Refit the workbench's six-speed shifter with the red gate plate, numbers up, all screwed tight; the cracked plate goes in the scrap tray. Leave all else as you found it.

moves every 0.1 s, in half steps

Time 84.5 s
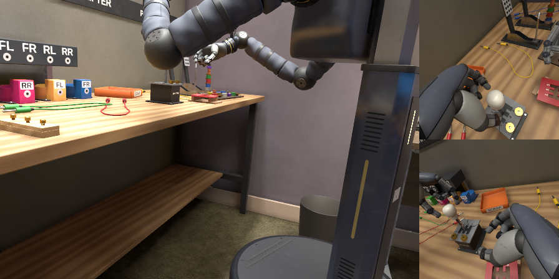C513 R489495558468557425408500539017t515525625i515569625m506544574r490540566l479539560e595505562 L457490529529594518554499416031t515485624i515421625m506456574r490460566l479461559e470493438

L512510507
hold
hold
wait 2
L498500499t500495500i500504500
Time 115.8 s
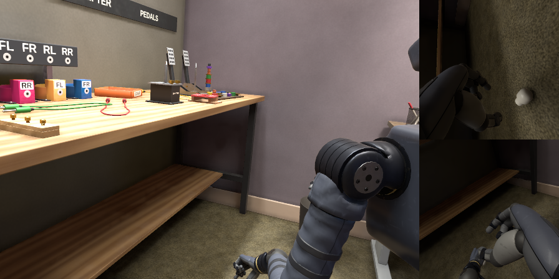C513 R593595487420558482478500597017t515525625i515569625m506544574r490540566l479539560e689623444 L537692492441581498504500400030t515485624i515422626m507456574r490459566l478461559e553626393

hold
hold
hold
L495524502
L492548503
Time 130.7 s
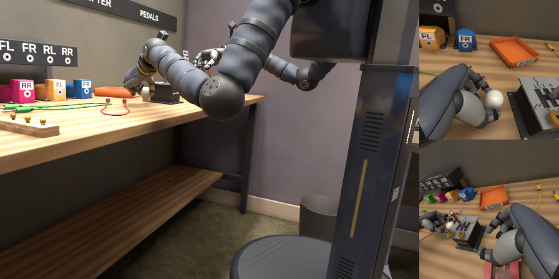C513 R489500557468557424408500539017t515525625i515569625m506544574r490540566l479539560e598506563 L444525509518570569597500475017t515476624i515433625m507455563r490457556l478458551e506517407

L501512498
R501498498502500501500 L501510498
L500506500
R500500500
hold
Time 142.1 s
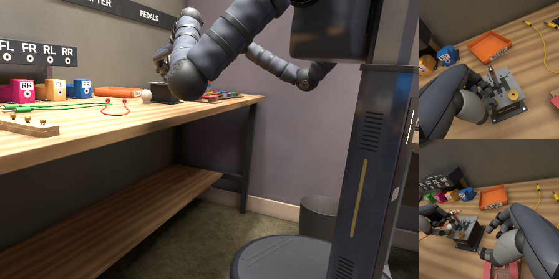C513 R489500557468557425408500539017t515525625i515569625m506544574r490540566l479539560e598506563 L464511522513594532591501459001t516460620i515432626m506457574r490460566l478461559e486509428

L517530496495530496500
Lt491547503
R499498497
hold
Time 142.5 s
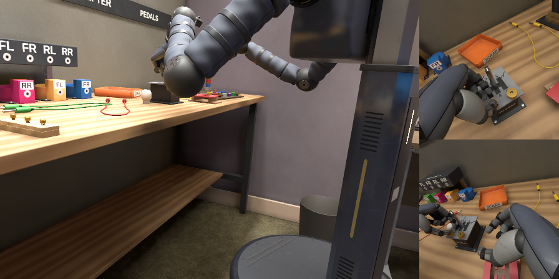C513 R489500557468557425408500540017t515525625i515569625m506544574r490540566l479539560e598506563 L464511522517594530586501449001t516461620i515432626m506457574r490460566l478461559e484508426

Lt492546503
Lt496524506i500507500
Lt498516505
Lt498514505i501508500
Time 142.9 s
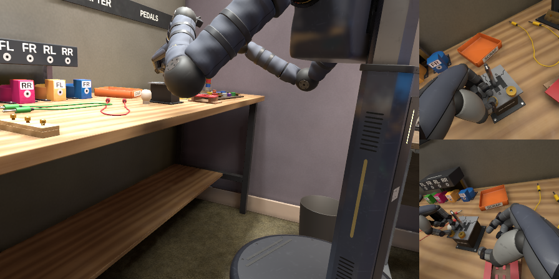C513 R489500557468558425408500539017t515525625i515569625m506544574r490540566l479539560e597506563 L464512522517594530586500449000t517458619i515436626m506457574r490460566l478461559e484508425

R499500502 Lt497513505i501508499
R500502504 L511526500t497513506i501503499
Lt497513506
Lt497512506i500503499
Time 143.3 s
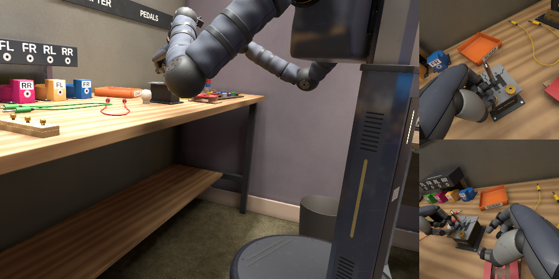C513 R490500557468558425408500539017t515525625i515569625m506544574r490540566l479539560e598506563 L465512521517594530586500449000t518454618i516436626m506457574r490460566l478461559e485508425

Lt497512506
Lt497512506
Lt497511506
hold
Lt497510505
Lt497509505
hold
Lt497509505
Lt497508504
Lt497507504
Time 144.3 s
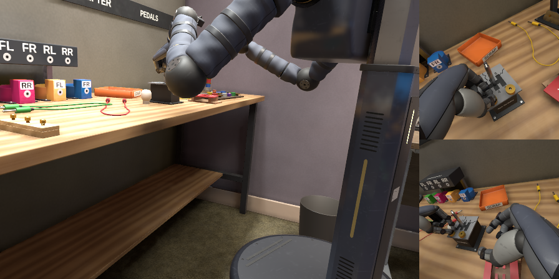C513 R490499557468558425408499539017t515525625i515569625m506544574r490540566l479539560e598506563 L466511521517594530586501448000t518450621i515434627m506457574r490460566l478461559e485508425

hold
Lt498506504
Lt498505501i502514496m500500499r500500499
Lt498505501m500500498r500500498l501500499
Lt498504500i502515496m500500497
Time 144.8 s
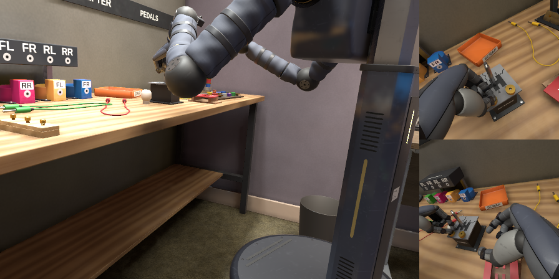C513 R490500557468558425408500539017t515525625i515569625m506544574r490540566l479539560e598506563 L465511521517594530586501448000t518450621i515437626m506456573r490460565l479461559e485508425

Lt498503501
hold
L509530504497496497500
R496502500 L510530502495480496500
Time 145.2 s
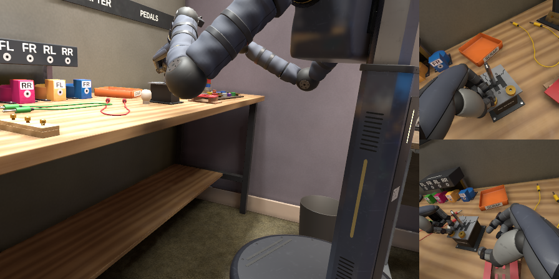C513 R490500557468558425408500539017t515525625i515569625m506544574r490540566l479539560e598506563 L465511521516594531587501450000t517451621i515438626m506456572r490460564l479461558e485508425

L510530502494468498500e517516517
L510530502494464498500
L510530502495462496500
L510530502495462496500
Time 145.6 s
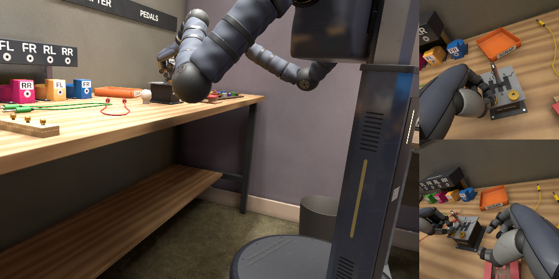C513 R489500557468558425408500539017t515525625i515569625m506544574r490540566l479539560e597506563 L465511521507594534597501476000t518451621i515438626m506456572r490460564l479461558e488511431

L510530502495470496500
hold
hold
Li501510498r500500499l500500499
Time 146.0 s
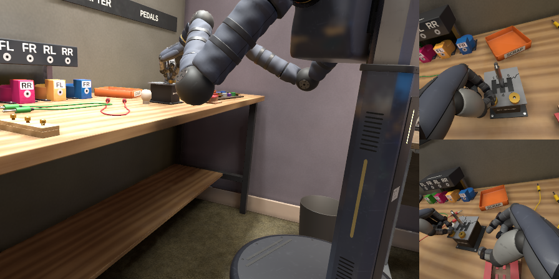C513 R489500557468558425408500539017t515525625i515569625m506544574r490540566l479539560e597506563 L465511521502594535599502490000t518451621i515437626m506456572r490460564l479461558e490513435

R499502504 Lt499501500i500504499
Lt500501500i500499500r500500501l500500501
Lt500503500i500499499r500500501l500500501
L505526504t499505501i500499499
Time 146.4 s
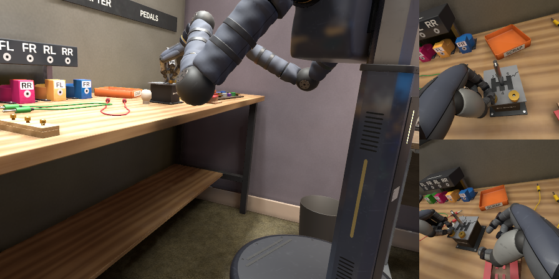C513 R490499557468558425408500539017t515525625i515569625m506544574r490540566l479539560e598506563 L466512521503594534599501489000t520448618i515432627m506456572r490460564l479461558e490513435

Lt498508503i500499499
Lt496522506i500497499m500500501
Lt495530507i500498499m500500502r500500501l500500501
Lt494536508
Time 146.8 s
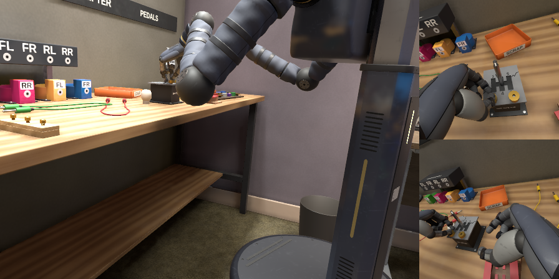C513 R489500557468558425408500539017t515525625i515569625m506544574r490540566l479539560e598506563 L466512521503594534599501490000t519451617i515429625m506456573r490460565l479461559e490513435

Lt493540508i500502500m500500502
Lt492543507i500503500r500500501
Lt491546506
Lt491548506
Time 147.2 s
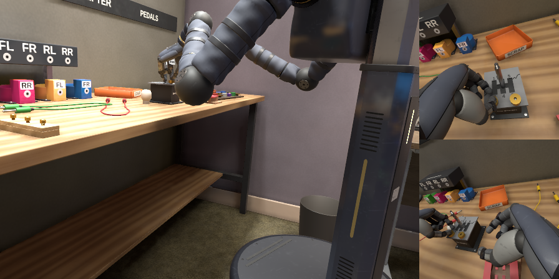C513 R489500557468558425408500539017t515525625i515569625m506544574r490540566l479539560e597506563 L464512521502594535600501490000t519457617i515432625m506457574r490460566l478461559e490513435

L515522501495518496500t491548506
L515524501495534496500t491546506
L517524500497542497500t491546505
L517526500497544497500t491546505
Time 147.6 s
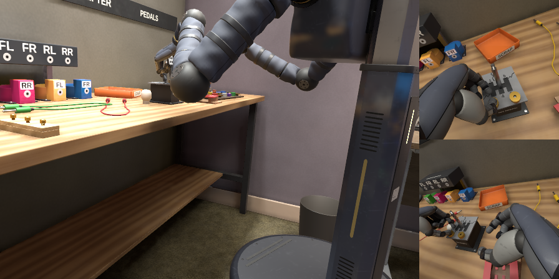C513 R489500557468558425408500539017t515525625i515569625m506544574r490540566l479539560e597506563 L464512522508594534596501472000t518460619i515432625m506457574r490460566l478461559e487511430

L517526500495544496500t491547504
L518526498495540496500t491547504
L519528496495526496500t491547504
R501500498 L519528495495512496500t491547504
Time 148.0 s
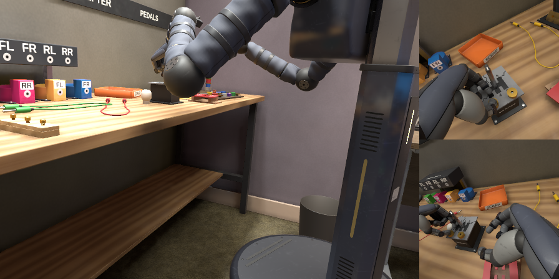C513 R489500557468557425408500539017t515525625i515569625m506544574r490540566l479539560e598506563 L464512522516594530586501449001t517460620i515432625m506457574r490460566l478461559e484507425

hold
Lt492547503
hold
Lt496519505i500505500
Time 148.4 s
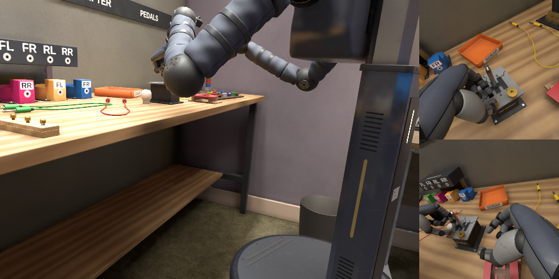C513 R489500557468557425408500539017t515525625i515569625m506544574r490540566l479539560e598506563 L464511522517594530586501449000t517460620i515432625m506457574r490460566l478461559e484507425

Lt497515505
Lt497513505i500505500
R499500502 Lt497514506i500506500
L510524502t497514506i500501500
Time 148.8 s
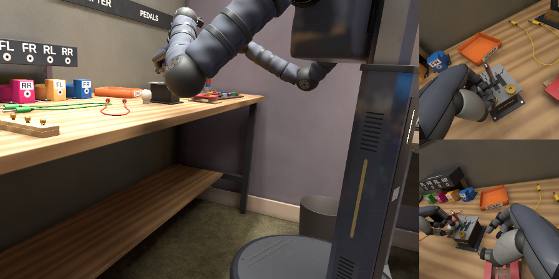C513 R489500557468558425408500539017t515525625i515569625m506544574r490540566l479539560e597506563 L465512521517594529586501448000t518453618i515436626m506457574r490460566l478461559e484508424

Lt497513506
Lt497512506
Lt497512506
Lt497512506
Lt497511506
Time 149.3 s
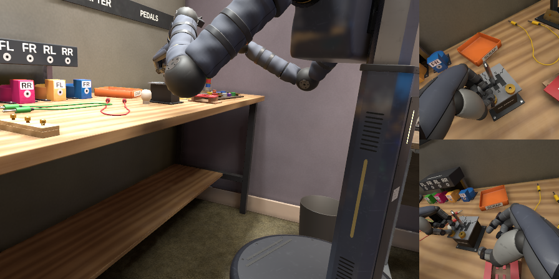C513 R489499557468558425408500539017t515525625i515569625m506544574r490540566l479539560e597506563 L466512521517594529586501448000t518451619i515434626m506456574r490460566l478461559e484508424

hold
L505528504497502497500t497510505
L505528504t497509505
hold
Lt497509504
Lt497507504
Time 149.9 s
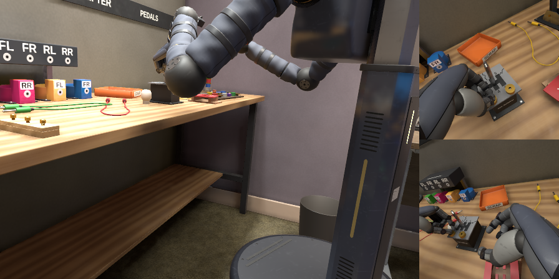C513 R490499557468558425408499539017t515525625i515569625m506544574r490540566l479539560e598506563 L466511521517594530586501448000t517449620i515434626m506456574r490460566l478461559e484508424

Lt498505502i501511497m500500499r500500499
Lm500500498r500500498l500500499
Li502512497m500500497
Lr500499498l501500498
hold
Lt498504502
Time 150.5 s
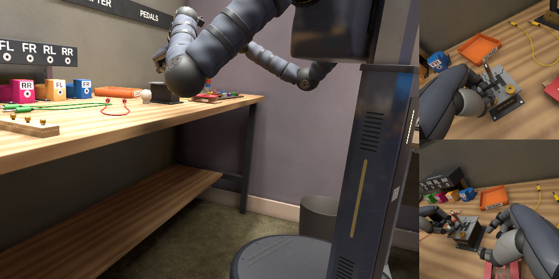C513 R490499557468558425408500539017t515525625i515569625m506544574r490540566l479539560e598506563 L466511521517594530586501448000t517450621i516437626m506456572r490459564l479461557e484508424

L507530505495494496500
L507530503495478496500
L507530503497466497500
L509530504497464497500
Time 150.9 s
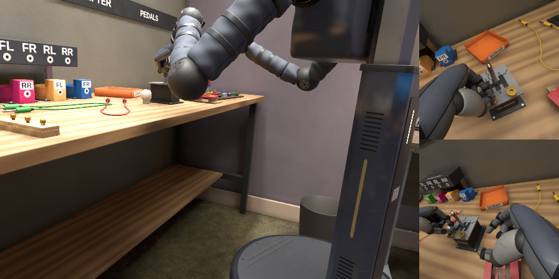C513 R489500557468558425408500539017t515525625i515569625m506544574r490540566l479539560e598506563 L466511521514594532591501459000t518450620i516437626m506456572r490459563l479461557e487510428

L509530504494464498500
L507530503494462498500e518516532
L507528503495470496500
hold
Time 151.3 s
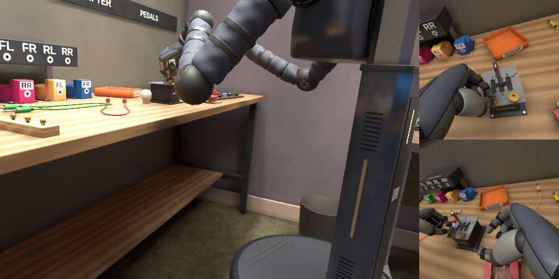C513 R490500557468558425408500539017t515525625i515569625m506544574r490540566l479539560e597506563 L466511521503594535599502486000t518449620i516436626m506456572r490459563l479461557e489513434

hold
Lt498503501i500507498
Lt499501500i500502499
Lt500501500i500499500
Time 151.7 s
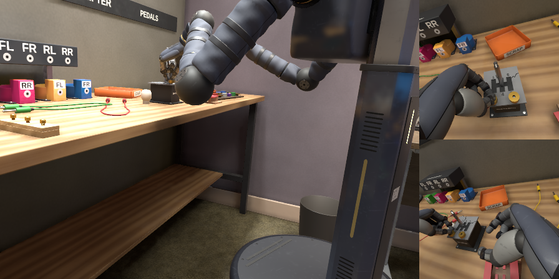C513 R489499557468558425408500539017t515525625i515569625m506544574r490540566l479539560e597506563 L466512521503594535599501490000t518449620i515435626m506456572r490459563l479461557e489513435

Lt499503501i500499500
Lt499505502i500499500
Lt498508502i500499499
L500524504t497524505i500496499m500500501r500500501l500500501
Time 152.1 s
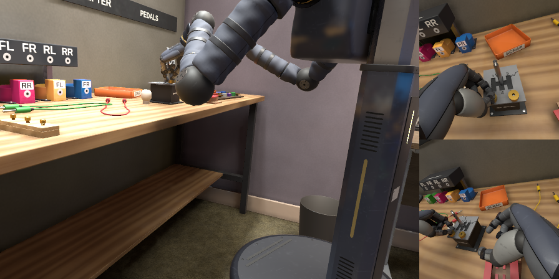C513 R490499557468558425408500539017t515525625i515569625m506544574r490540566l479539560e597506563 L467512521503594535599501489000t520447618i515430626m506456572r490459563l479461557e490513435

Lt495531506m500500502r500500502l500500502
Lt494537507
R499502502 Lt493541508i500502500m500500502
Lt492543507i499505500r500501501
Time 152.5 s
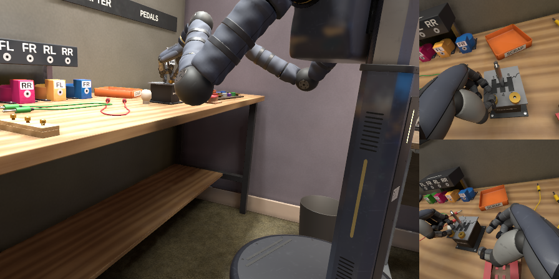C513 R489500557468558425408500539017t515525625i515569625m506544574r490540566l479539560e597506563 L465512521503594535600501490000t519455617i515428625m506456573r490459565l479461559e489513435

Lt491546507
L514522503497506497500t491548506i500503500
L515522501495520496500t491547506
L515524501495534496500t491547505i500501500
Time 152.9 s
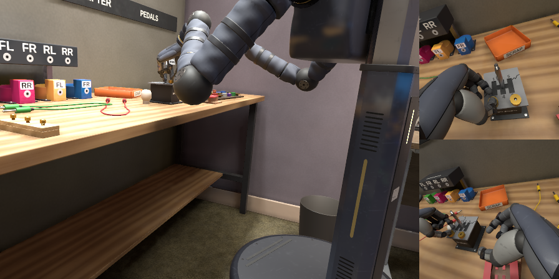C513 R489500557468558425408500539017t515525625i515569625m506544574r490540566l479539560e597506563 L464512521504594534599501485000t519460618i515432625m506456574r491460566l479461559e489512434

L517524500497542497500t491546505
L519524501497544497500t491547505
L520526499495542496500t490547504
L518526498495540496500t491547504
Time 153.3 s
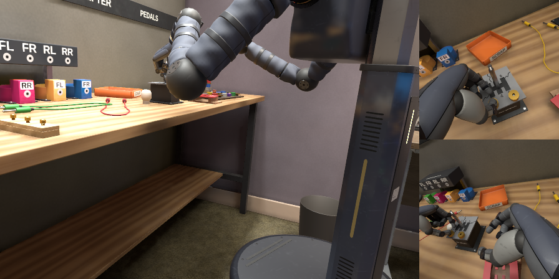C513 R489500557468558425408500539017t515525625i515569625m506544574r490540566l479539560e598506563 L464512522512594532592501461001t517461619i515432625m506456574r491460566l479461559e485509427

L520528497495526496500
L519528495
hold
hold
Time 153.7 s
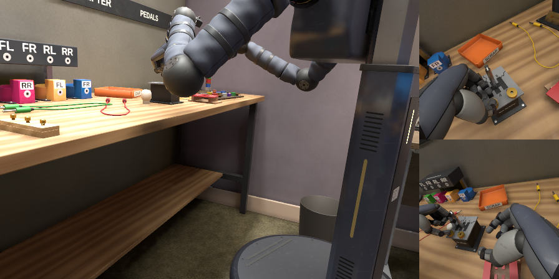C513 R489500557468557425408500539017t515525625i515569625m506544574r490540566l479539560e598506563 L464511522517594530586501449001t517461620i515432625m506456574r491460566l479461559e484507425

Lt493546503
Lt497522506i500505500
Lt498517505
Lt497516505i500505500
L514526497497504497500t497515506i500505500
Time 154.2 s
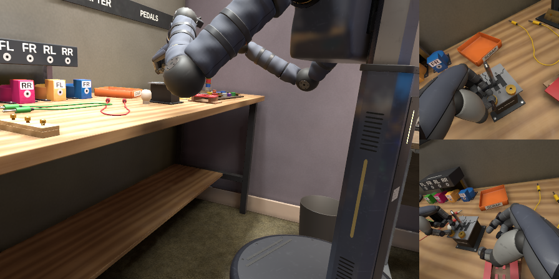C513 R489500557468558425408500539017t515525625i515569625m506544574r490540566l479539560e598506563 L465512521517594530586500448000t518454617i515436626m506456574r491460566l479461559e484508424

L511524500t497515507i500501500
Lt496514507
L510524502t496513506
Lt496513506
Lt497512506
